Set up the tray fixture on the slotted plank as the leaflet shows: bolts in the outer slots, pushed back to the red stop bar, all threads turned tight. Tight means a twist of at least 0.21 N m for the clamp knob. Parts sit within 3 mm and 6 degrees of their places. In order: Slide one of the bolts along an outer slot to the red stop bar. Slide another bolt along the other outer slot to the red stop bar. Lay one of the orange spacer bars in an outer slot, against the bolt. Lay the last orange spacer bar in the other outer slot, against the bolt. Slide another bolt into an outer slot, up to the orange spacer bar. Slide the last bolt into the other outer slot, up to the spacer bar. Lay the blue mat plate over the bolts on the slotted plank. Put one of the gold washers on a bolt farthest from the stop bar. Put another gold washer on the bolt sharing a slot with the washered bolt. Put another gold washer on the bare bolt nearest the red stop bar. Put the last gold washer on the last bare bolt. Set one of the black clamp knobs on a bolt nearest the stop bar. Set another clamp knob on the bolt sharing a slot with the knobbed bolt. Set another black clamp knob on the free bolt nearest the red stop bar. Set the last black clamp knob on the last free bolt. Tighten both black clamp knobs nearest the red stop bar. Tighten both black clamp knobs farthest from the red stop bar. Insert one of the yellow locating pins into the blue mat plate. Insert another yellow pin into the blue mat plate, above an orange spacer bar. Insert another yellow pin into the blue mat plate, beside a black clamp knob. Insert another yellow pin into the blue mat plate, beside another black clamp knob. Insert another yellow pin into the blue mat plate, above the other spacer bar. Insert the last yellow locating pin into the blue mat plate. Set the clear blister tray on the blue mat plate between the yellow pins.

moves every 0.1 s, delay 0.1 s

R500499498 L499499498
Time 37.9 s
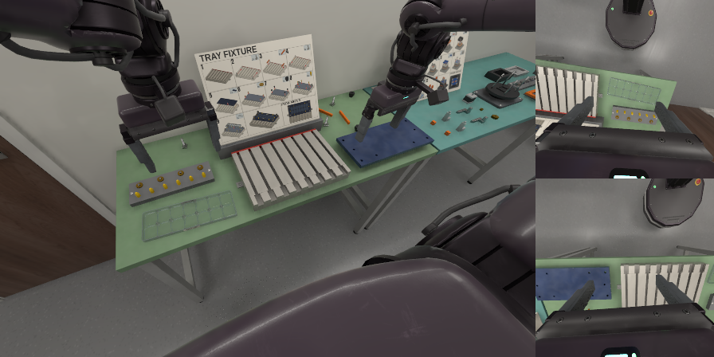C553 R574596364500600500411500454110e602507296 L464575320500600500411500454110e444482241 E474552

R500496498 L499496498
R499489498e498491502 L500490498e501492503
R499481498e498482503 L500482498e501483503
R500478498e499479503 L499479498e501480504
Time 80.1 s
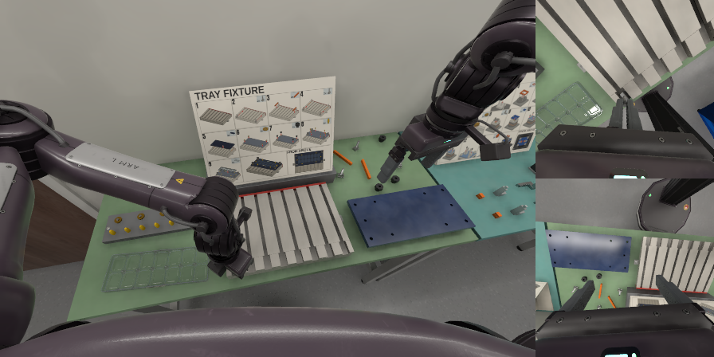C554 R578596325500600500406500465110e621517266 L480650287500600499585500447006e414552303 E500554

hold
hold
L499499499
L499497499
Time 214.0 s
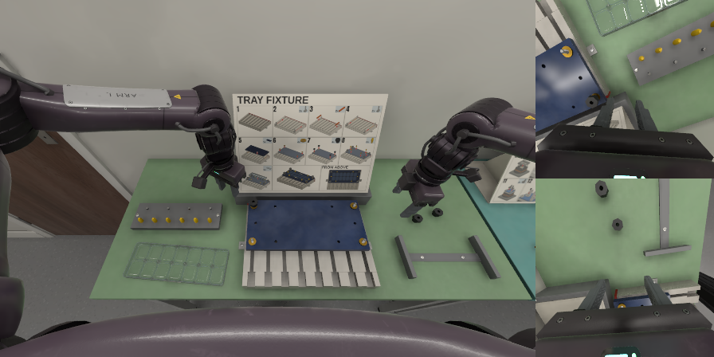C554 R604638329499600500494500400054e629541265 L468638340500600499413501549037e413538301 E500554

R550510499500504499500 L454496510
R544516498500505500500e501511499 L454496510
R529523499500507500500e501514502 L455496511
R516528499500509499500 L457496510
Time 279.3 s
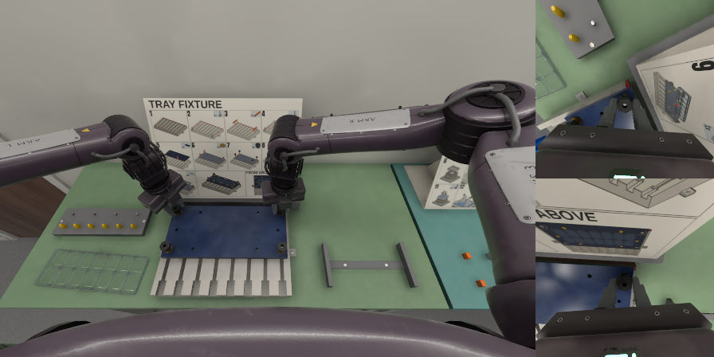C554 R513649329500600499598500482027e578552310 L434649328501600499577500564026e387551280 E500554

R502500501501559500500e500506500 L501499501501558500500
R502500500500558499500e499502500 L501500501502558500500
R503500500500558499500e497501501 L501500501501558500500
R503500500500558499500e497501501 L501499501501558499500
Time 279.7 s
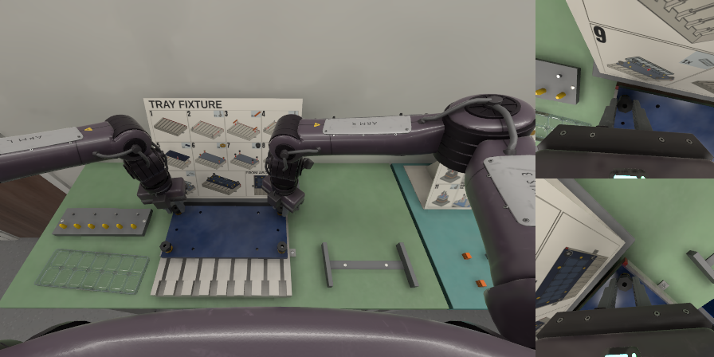C554 R513649329499600499557500418027e579554309 L433649328500600499600500492026e388548281 E500554

R503500500500558499500e499500500 L501499501501559499500
R503500499500559499500e497499501 L502499501501559500500
R503500499500559499500e497497501 L502499501501558500500
R503500499500556499510e497499501 L502499501501556499510
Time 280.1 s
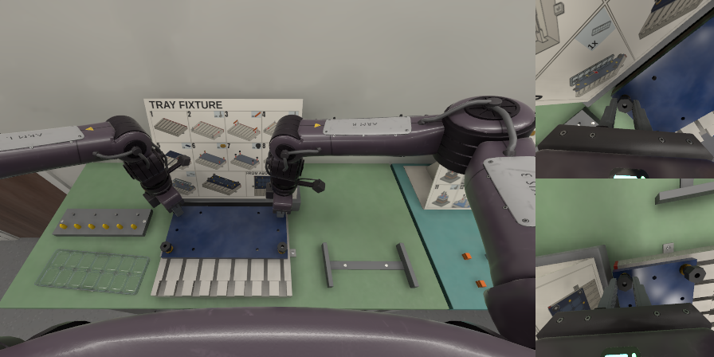C554 R513649329499600500471499404027e579553309 L433649328500600499555499417026e389544282 E500554

R503500499500545499507 L502499501501546499507
R503500498500533499500e499502500 L502499500501533499500
R502499498499518499500 L502499500501518500500
L502500499
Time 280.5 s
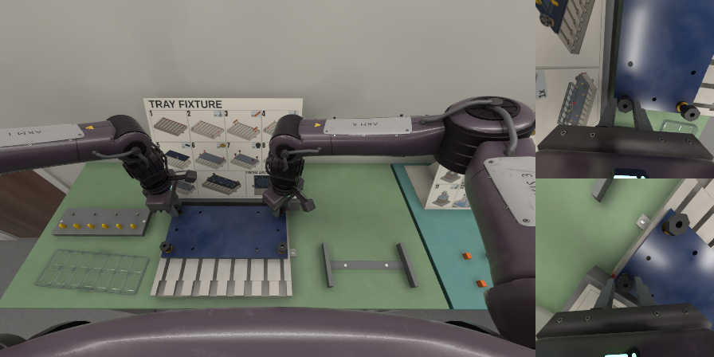C554 R513649329500600500421500439036e579554309 L433649328500600499497499400036e390542282 E500554

R500499499500500500500
hold
hold
hold
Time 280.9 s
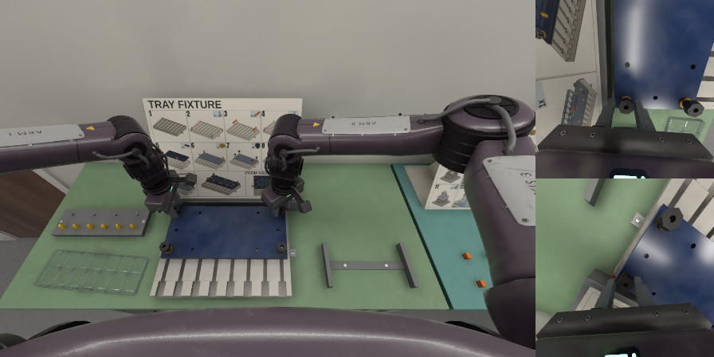C554 R513649329500600499420500440034e579554309 L433649328500600500495500400033e390542282 E500554

hold
R501500499500477500500 L501499499500477500500
R501500499500453500500e494489502 L501499499500453500500
R500499498500445501500 L500499499500446500500
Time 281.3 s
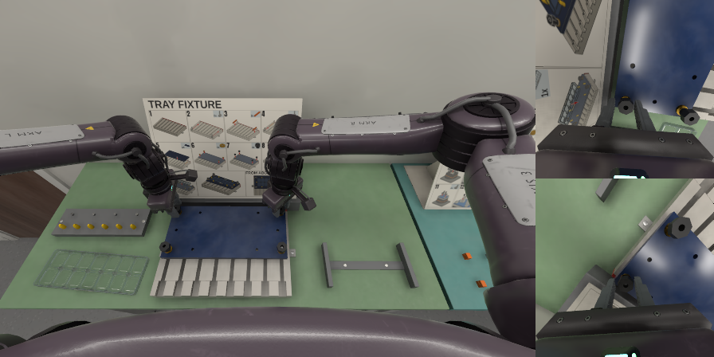C554 R513649329500600499446500416034e577551309 L433649328500600499530499405033e389544281 E500554

R501499498500445501500e494485501 L500499499500446500500
R502499499500446500500 L501499499500445501500
R501499499501446500500 L501499499500445501500
R501500499500445501500e491486501 L501499499500445501500
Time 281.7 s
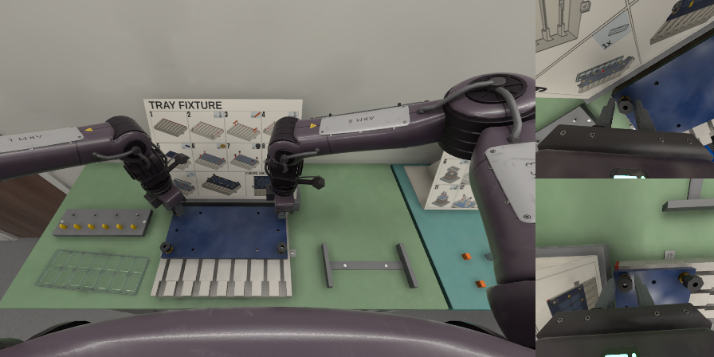C554 R513650329500600500526500403034e575545310 L434650328500600499591499459033e388548280 E500554

R501500499500445500500 L501499499500445500500
R501499499500445500500 L501499499500445500500
R501499498500446501500 L501500498500446501500
R501499499500446501500e490484499 L501499498500446501500e501504502
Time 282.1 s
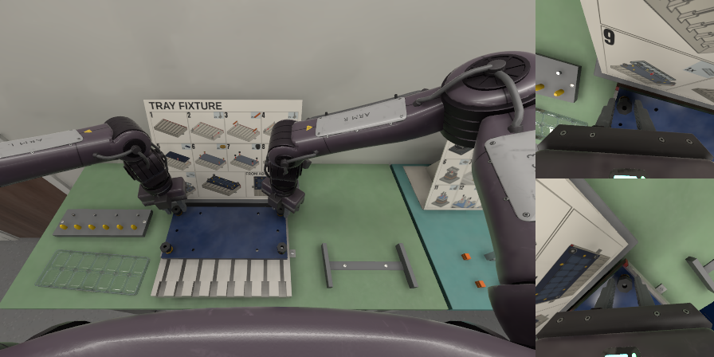C554 R513650329500600499594500465034e572539310 L434650328500600499587500550033e387552279 E500554

R501499499500445500500 L501499499500445500500
R501499499500445500500 L501499499500445500500
R501499499500445501500e494493499 L500499499500445501500
R501499499500446501500e498499500 L501499499500445501500
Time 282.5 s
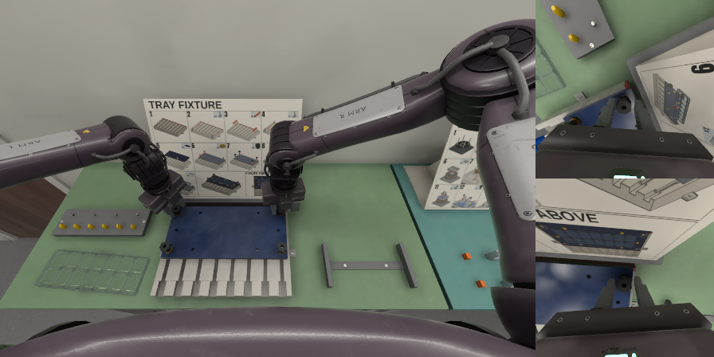C554 R513649329500600499593500538034e568532309 L433650328500600500530500595033e387553278 E500554

R502499499500446501500e498499500 L502499499500446500500
R501500499500445501500e499500500 L501499499500446500500
R500500499501445500500e500504501 L501499498500445501500e501503502
R500499499501446500500e499503501 L501499499500445501500
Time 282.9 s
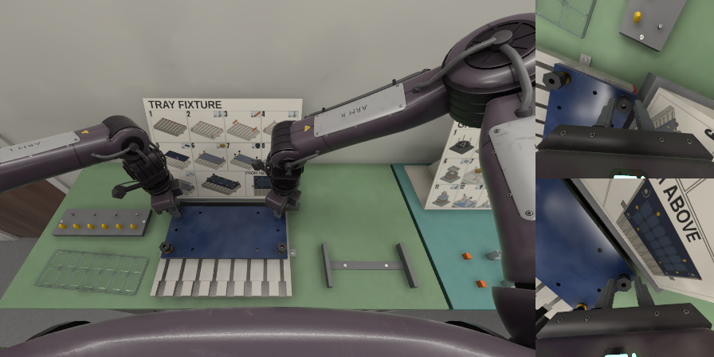C554 R513649329500600500534500594034e568532309 L433649328500600500449500586033e386555278 E500554

R501499499500449500466e499503501 L501499499500449500466
R502500499500463500500 L501499499500463500500
R502500499500479500500 L501499499500479500500
R501499499500491500500 L501499499500491500500
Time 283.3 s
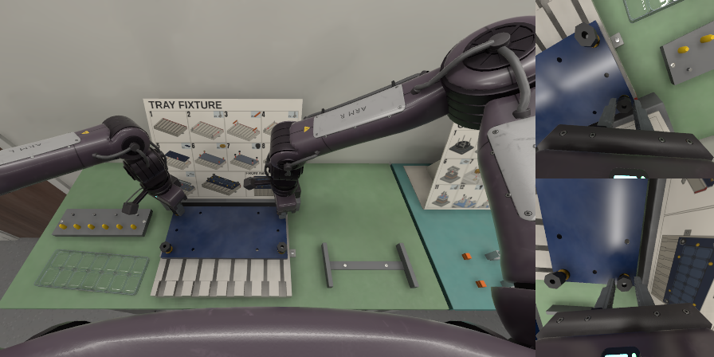C554 R513650329500600500477500597028e567532309 L434650328500600500410500544026e386556277 E500554

hold
hold
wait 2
R501499499500524500500 L501499499500521500500
R501499499500548500500 L501499499500542500500
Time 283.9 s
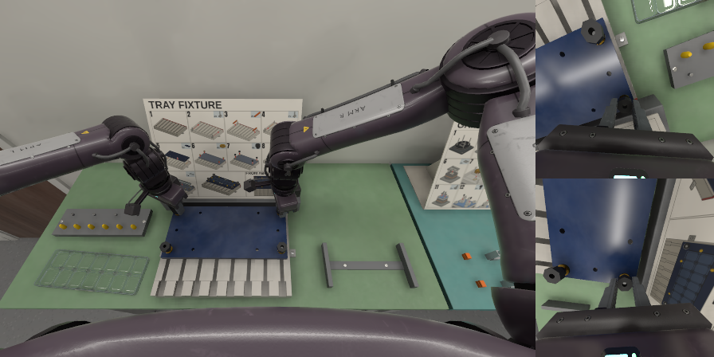C554 R513650329500600500481500598026e568533309 L433650328500600500412500547025e386556277 E500554

R501499499500556500500 L501499499500549500500
R501499500501556500500 L501499499500549500500
R501499500501556500500 L501499499500549500500e503494505
R501499500501557500500 L500499500500549500500
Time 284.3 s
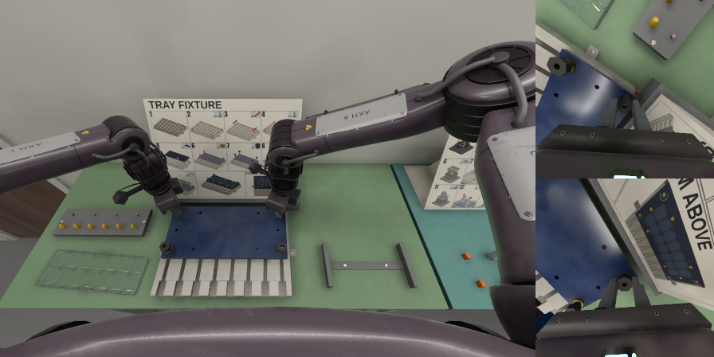C554 R513650329500600499561500580026e573541310 L434650328500600500466500594025e386555278 E500554

R501499501501557500500e507515500 L500499500500550500500
R501499501501556500500 L500499500500550500500
R501499501501557500500 L500499500500549501500
R502499501500557500500 L500499501500549501500e504493506
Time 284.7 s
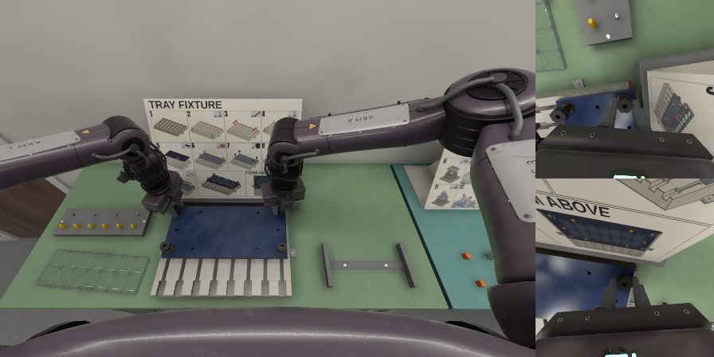C554 R513650329500600499600500505026e577548310 L434650328501600499541500591025e387553279 E500554

R502499501500556500500 L500499501500549500500
R503499501500557499500e502511499 L500499501501549500500
R503499501500557499500 L500499501501549500500
R503499501500554499500e499502500 L501499501501547500500
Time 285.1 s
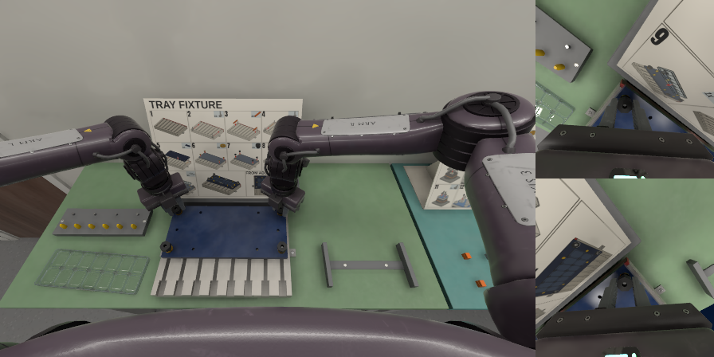C554 R512650329500600499568500427026e579555309 L434650328500600499592500539025e388550280 E500554

R504499501500539499500 L501499501501535500500
R504499500500522499500 L501499501501521500500
R504499500500510499500 L501499501501510500500
hold
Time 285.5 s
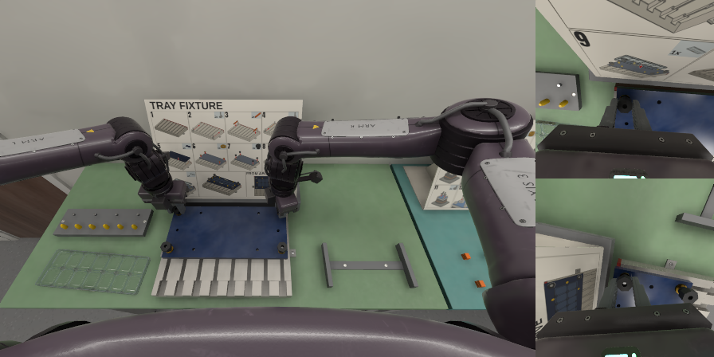C554 R512650329499600500526500403026e579555309 L434650328500600499600500496025e388549280 E500554

hold
R501499499500500500500 L501499499500500500500
hold
hold
hold
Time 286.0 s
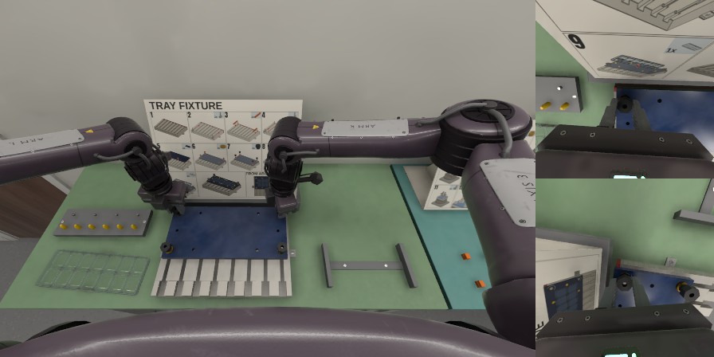C554 R512650328499600500525500403026e579555309 L433650328500600499600500496025e388549280 E500554

R501499499 L501499499
hold
hold
hold
R501499499500500500512 L501499499500500500513
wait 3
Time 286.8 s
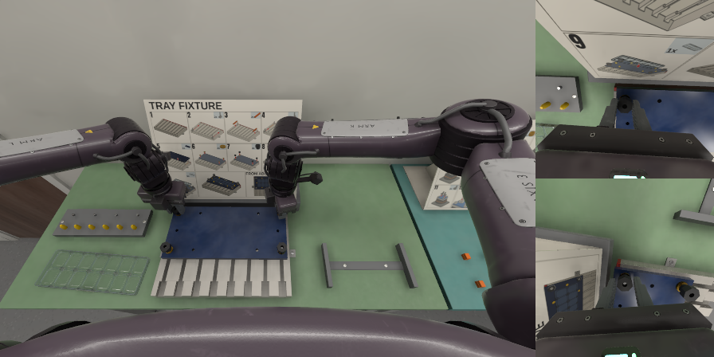C554 R512650329500600500525500403038e578555309 L433650328500600499600500496032e388549280 E500554

hold
hold
R501500498500500500504
R502491497500498500500e499490501 L501491499501499500500
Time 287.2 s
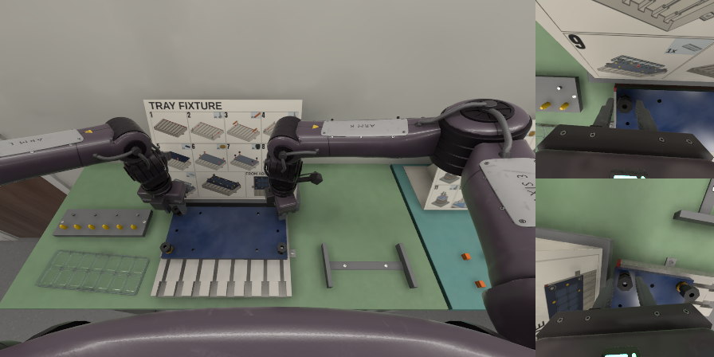C554 R512650328500600499525500403042e578555309 L433650328500600499600500496038e388549280 E500554

R503477496500493500500e500472502 L501479499501496500504
R503475494500479500500e498470500 L500477496500485500500
R502485492500462500500e496478500 L501485492500472500500
R501493490500452500500 L501492489500463500500
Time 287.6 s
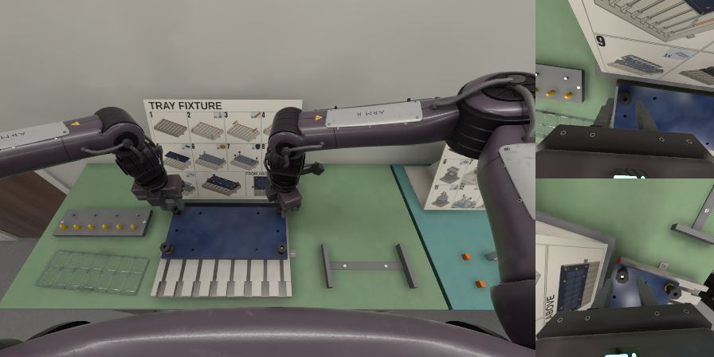C554 R513642326500600499555499417042e578544309 L433642326500600500598500519042e385547277 E500554

R500495489500448500500 L501494489500459500500
R501497487500447500500 L501497486499458501500
R500496485500448501500e496486499 L501496485500457501500
R501497483500448501500e497483498 L501497483500456500500
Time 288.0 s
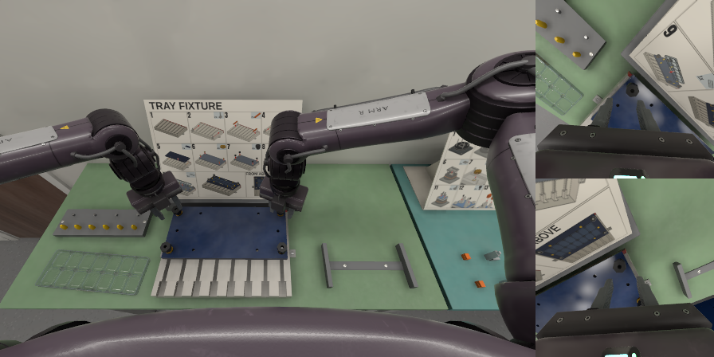C554 R513641321500600499598500482042e577538308 L433641321500600500567500574042e383549273 E500554

R501498481500447501500 L501498480500457500500
R501499481500447500500 L501498480500457500500e495501492
R501499484500448500500 L501498483500457500500e496499493
R501500484500448500500 L500500484500457500500
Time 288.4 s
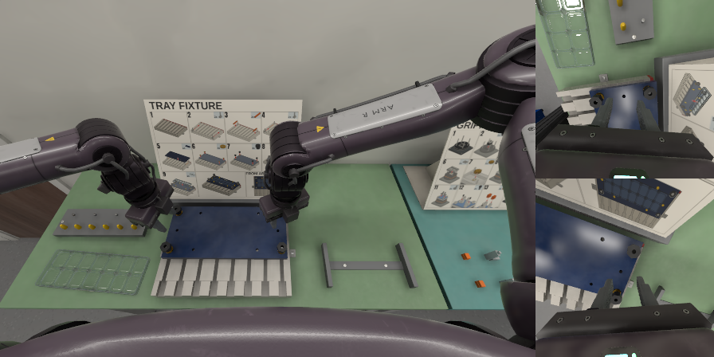C554 R513640313500600500575500567042e575531308 L433641312500600500498500600042e380550268 E500554

R501500484500448501500 L501501483499457501500
R501500484500447501500 L501500483499456500500
R501501484500447500500e489487498 L501501484500457500500
R501502485500447500500e487487498 L501502485500457501500
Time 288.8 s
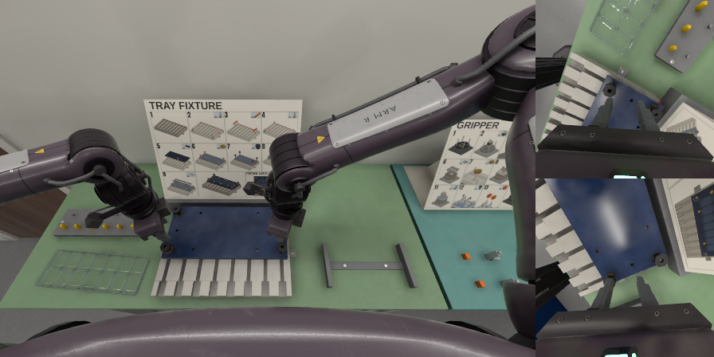C554 R513641307500600500512500599042e572526307 L433641306500600500443500582042e378551263 E500554

R501503487500448500500e488489498 L501503486500457500500
R501504490500449501500e489491498 L501505489500459500500
R501505491500451501500e488492498 L501507490500463500500
R501511491500460500500 L501511491500470500500
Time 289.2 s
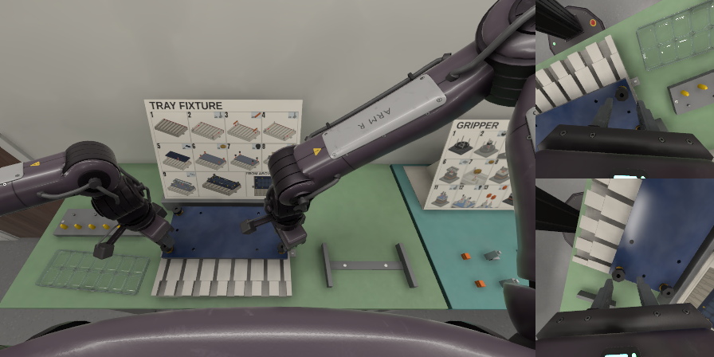C554 R513643303500600500439500579042e567521306 L434644301500600500406500534042e377552261 E500554

R501519491500472500500 L501516492500479500500
R501517493500484500500 L501514495500488500500
R501507497500494500500 L501506498500495500500
hold
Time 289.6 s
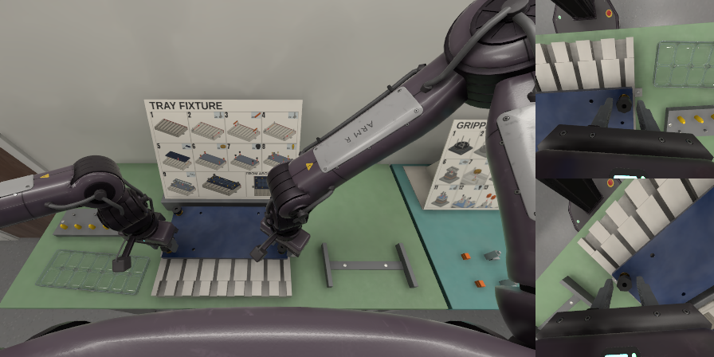C554 R513649300500600500419500558042e562524307 L434649299500600500401500513042e378554260 E500554

hold
hold
hold
R501500499
R501500499500500500460 L501500499500500501460
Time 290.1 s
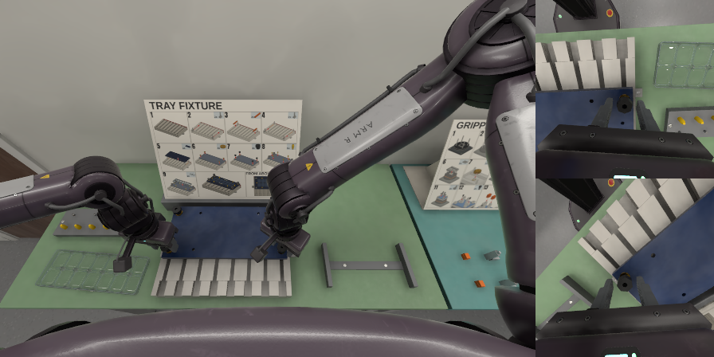C554 R513649300500600500419500559042e562524307 L434649300500600500401501513042e377554260 E500554

R501500499500500500460 L501500499500500501460
R501500499500500500460 L501499499500500500460
hold
L501499499500500500469
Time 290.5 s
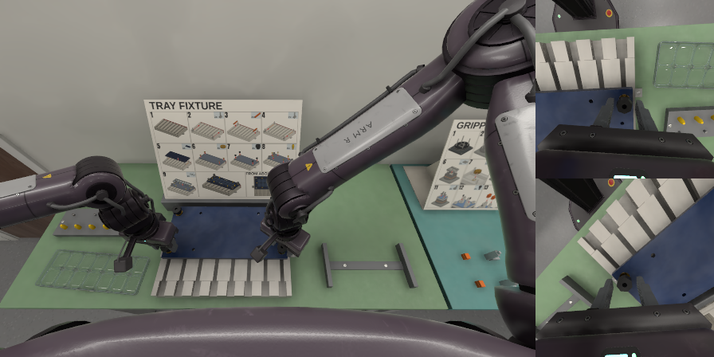C554 R513649300500600499419501559042e562524307 L434649299500600499401500513026e377554261 E500554

hold
hold
hold
R501499499500500501464
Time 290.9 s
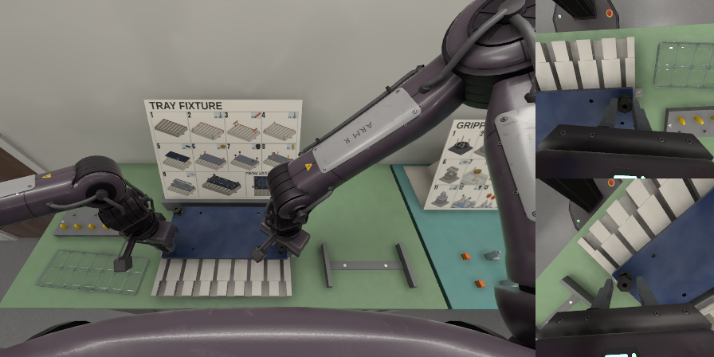C554 R513649300500600499419501559029e562524307 L434649300500600499401500513025e377554261 E500554

hold
R501499499500504500500 L501499499500504500500
R500500499500525500500 L501499499500525500500
R500500499500547500500 L501499499500547500500e501496504
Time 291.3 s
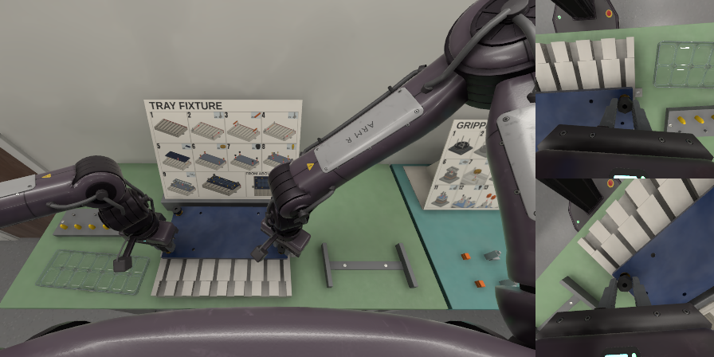C554 R513649300500600499424500565027e564525308 L434649300500600499402500521025e377554261 E500554

R501500499500556500500 L501499499500557500500
R501500499501558500500 L501499499500558500500
R501499499501558500500e510514502 L501500499500558500500
R501499499500558500500 L501500499500559500500
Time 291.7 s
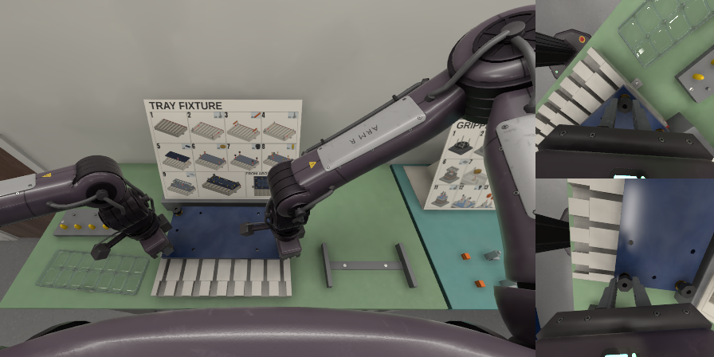C554 R513649300500600500499500600027e569532309 L434649300500600499451501587025e378553261 E500554

R501499499500559500500 L500499499501559500500
R501500499500559500500 L500499499500558500500e500497502
R501500499500558500500 L500499499500558500500
R501500499500558500500e506514500 L500499499500558500500
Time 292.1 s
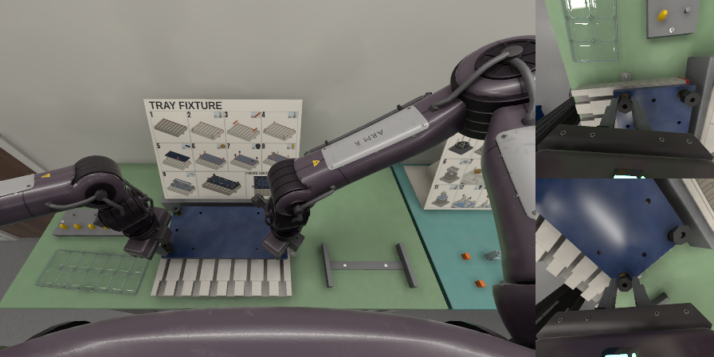C554 R513649300500600500578500563027e574540310 L434649299500600499538501592025e378553261 E500554

R501500499500559500500 L500499499501559500500e502497503
R501499499500558499500 L500499499501559500500
R501499499500558499500 L501499500500558500500
R501500499500558500500 L501500500500558501500
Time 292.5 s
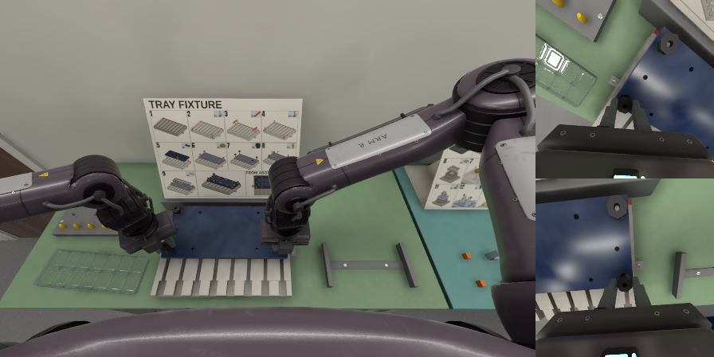C554 R513648300500600500598500479027e577545310 L434648299501600499596500527025e378551262 E500554

R501500499500559500500e506513500 L501499499501559500500
R501500499500559500500 L500499499501558500500
R501500499500558500500 L500500500500558500500
R501500499500558500500e501503500 L501499500500559500500
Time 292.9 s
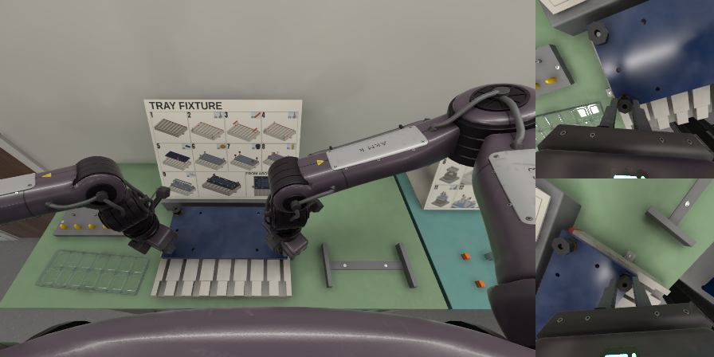C554 R513649300500600500544500410027e580553309 L434649299500600500582500442025e378551262 E500554

R501499499499558500500e499497501 L501499500500559500500e501495504
R501499499499556500510 L501499499500556500510
R501500499500546500507e500501500 L501499499500546500509
R501500499500533500500e495494501 L501499499501533500500
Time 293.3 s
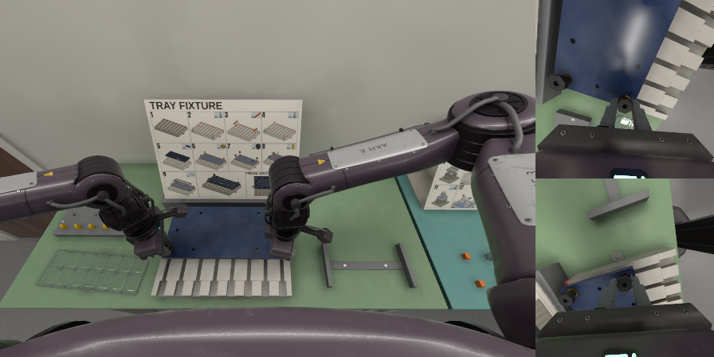C554 R513649300500600500461499408027e580552309 L434649299500600499509499400025e378550263 E500554

R501499499500518500500 L501499499501517499500
L500499499500505500500
hold
L501500499500500500500
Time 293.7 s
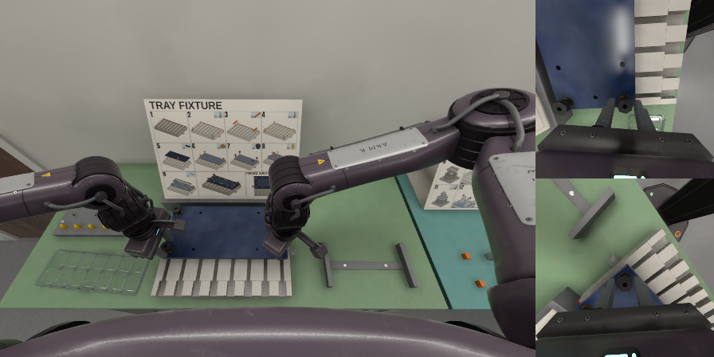C554 R513649300500600500441500419034e580551309 L434649300500600500487500401034e378550263 E500554

hold
hold
L501499499
hold
hold
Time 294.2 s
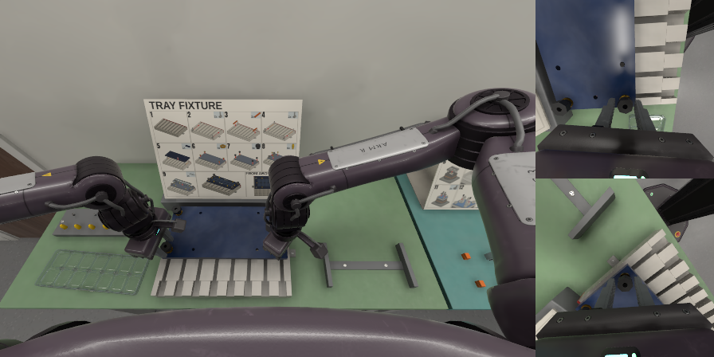C554 R513649300500600500441500419034e580551309 L434649300500600500487500401034e378550263 E500554

hold
hold
hold
L502499499
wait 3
R501500499500475500500 L500499498500475500500
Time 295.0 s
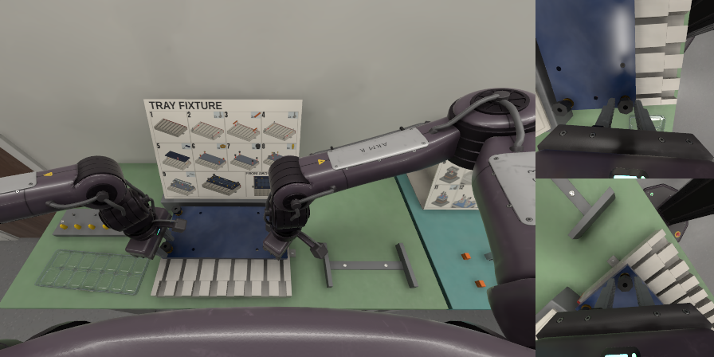C554 R513649300500600500441500419034e580551309 L434649300500600500487500401034e378550263 E500554

R501500499500450500500e493488502 L500499498500450500500
R501499499500442500500 L501499499500442501500
R501499499501442500500e493485501 L501500499500442501500
R501500499500442500500 L501499500500442500500e502500502
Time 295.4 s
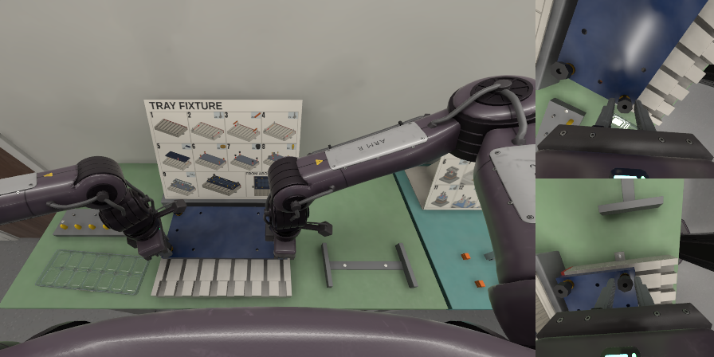C554 R513649300500600500519500402034e577545310 L434649300500600500563500423034e378551262 E500554

R501499498500441500500 L501499499500441500500
R501499499500441501500 L501499499501441501500
R502500498500442501500 L501500498500442501500
R501499499500442501500e490484499 L502498499500442500500
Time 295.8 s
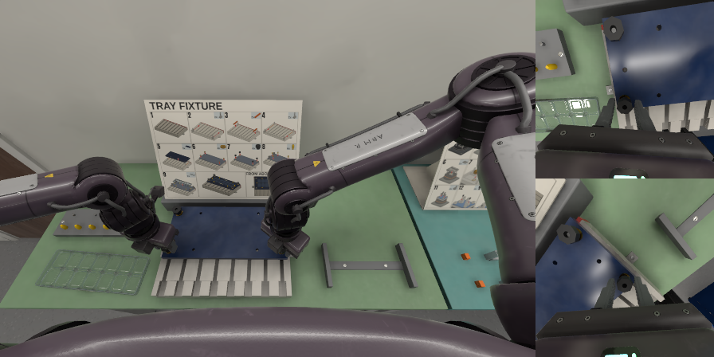C554 R513650300500600499589500454034e574539310 L434650300500600499600500502034e378552262 E500554

R501500499500442500500 L501499499500442500500
R500499499501442500500 L500499499500442500500e501500501
R500499499501442500500 L501499499500441501500
R501499500500442500500e489483498 L501499499500441501500
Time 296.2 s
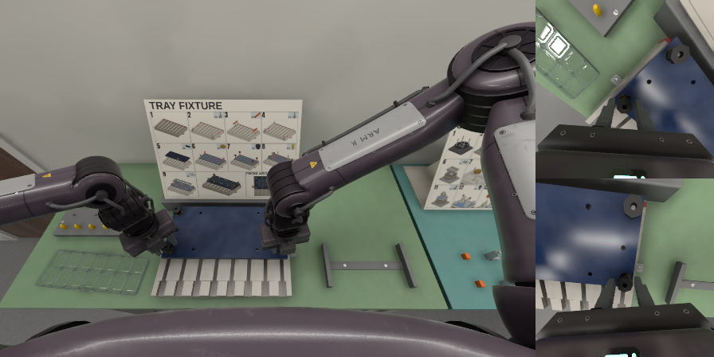C554 R513650300500600500591500541034e569532309 L434649300500600499561500579034e378552262 E500554

R502499499499442500500 L501500499500442501500
R502500499500441501500 L501499499500442500500
R501500499500442501500e486484495 L501499499500442500500e501500500
R501499499500442500500e490490497 L501499499500442501500
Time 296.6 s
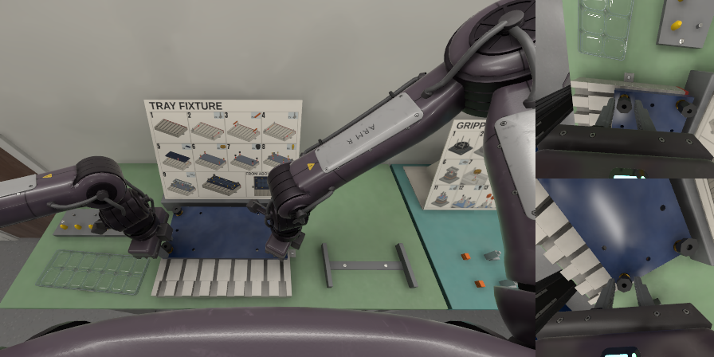C554 R513650300500600500525500597034e563525307 L434649299500600499476501597034e377553261 E500554

R501499499500441500500e495496499 L501499499500442501500
R501500499500442501500e500501500 L502499499500442500500
R501499499500444501466e498499499 L502500499500443500466
R501499499500454500500e502503501 L501500499500454501500
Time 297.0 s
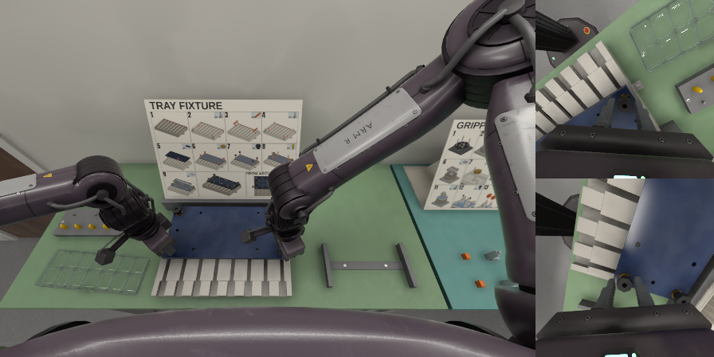C554 R513649300500600500441500581034e562523307 L434649299500600499410501543034e378553261 E500554

R501499499500467500500 L500499499500467501500
R501500499500483500500 L501499499500482500500
hold
hold
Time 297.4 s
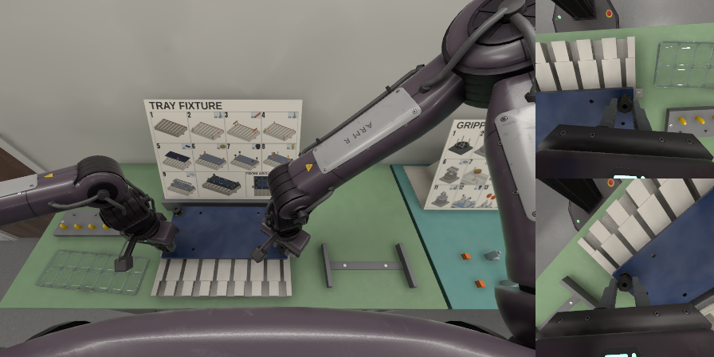C554 R513649300500600500419501559026e562523307 L434649300500600499401500513026e378554261 E500554

hold
hold
L501499499
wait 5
R501500499
hold
hold
R501500499500524500500 L501499499500525500500
